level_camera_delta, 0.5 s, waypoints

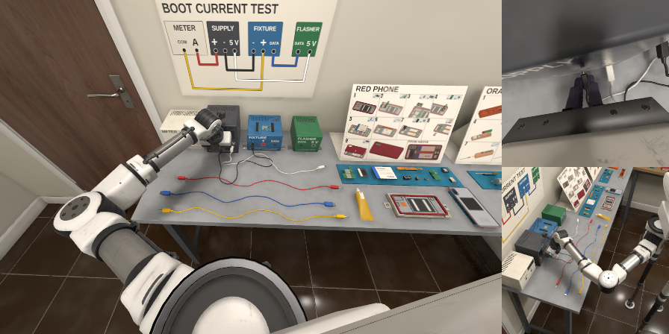R -126 545 575, 2 90 43, 100 0 -4, 11. Camera 596, 0 76 66, 100 0 0

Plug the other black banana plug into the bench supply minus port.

R500500512501500500489
